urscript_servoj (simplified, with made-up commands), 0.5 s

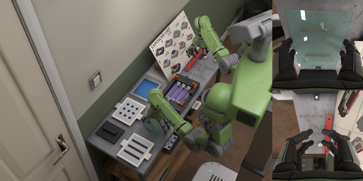R joints 33 -8 78 39 127 139 93, 456 -443 140, 0 0 -100, 100 0 0, 23, tips 19 -20 146, 18 20 146, -18 19 147, -18 -19 146. L joints -18 -12 43 74 131 133 -31, 450 81 24, 0 0 -100, 100 0 0, 126, tips 18 77 145, 18 -75 146, -18 -75 146, -18 77 145. Torso joints 785. Base. Camera -134 942 1562, 41 -50 -76, -82 -56 -7
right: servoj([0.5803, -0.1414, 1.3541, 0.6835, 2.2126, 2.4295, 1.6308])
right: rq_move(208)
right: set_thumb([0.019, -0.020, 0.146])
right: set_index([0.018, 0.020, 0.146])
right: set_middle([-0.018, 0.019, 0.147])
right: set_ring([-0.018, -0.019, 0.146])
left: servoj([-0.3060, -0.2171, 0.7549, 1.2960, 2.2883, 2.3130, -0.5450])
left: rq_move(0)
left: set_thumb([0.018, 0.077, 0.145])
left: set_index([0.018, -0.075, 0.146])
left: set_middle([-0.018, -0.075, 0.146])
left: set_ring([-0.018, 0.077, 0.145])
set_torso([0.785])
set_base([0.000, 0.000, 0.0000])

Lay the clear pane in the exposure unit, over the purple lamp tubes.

right: servoj([0.5808, -0.1426, 1.3549, 0.6841, 2.2125, 2.4298, 1.6301])
left: servoj([-0.3090, -0.2390, 0.8182, 1.2978, 2.2344, 2.3903, -0.5958])
left: rq_move(13)
left: set_thumb([0.018, 0.056, 0.151])
left: set_index([0.018, -0.044, 0.152])
left: set_middle([-0.018, -0.044, 0.152])
left: set_ring([-0.018, 0.043, 0.153])
set_base([0.000, 0.000, -0.0001])
